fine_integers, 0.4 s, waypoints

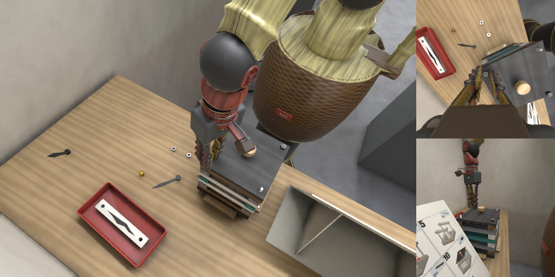R 562 -65 193, 0 -1 -100, -95 31 0, 20. Base. Camera 813 66 695, -48 -27 -83, -60 80 8
56243,-6455,19321,18461,-25361,43,1974,0,0,0

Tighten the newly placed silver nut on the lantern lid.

56224,-6432,19279,19399,-24638,41,0,-1,1,-1
